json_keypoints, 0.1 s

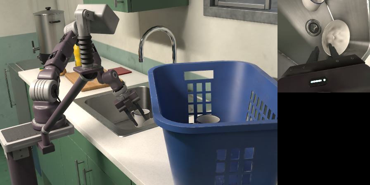R 544 58 122, 44 -16 -88, 83 -30 47, 40. Camera -213 -1277 793, 47 82 -33, 86 -51 -6
{"arm": {"points": [491.1, 77.1, 227.7, 519.2, 67.5, 107.6, 568.9, 49.3, 135.7]}}

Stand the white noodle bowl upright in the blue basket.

{"arm": {"points": [502.7, 72.0, 203.7, 530.8, 62.4, 83.6, 580.5, 44.1, 111.7]}}
